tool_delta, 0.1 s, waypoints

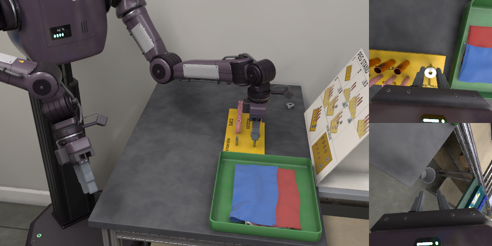R -235 661 811, 33 85 -42, 52 -53 -67, 31. L 219 712 1137, 0 100 1, -17 1 -99, 29. Base. Camera 1604, 0 51 86, 100 1 0

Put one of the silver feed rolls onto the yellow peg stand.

R500500500499500500500 L500500505499500499472 B500500500
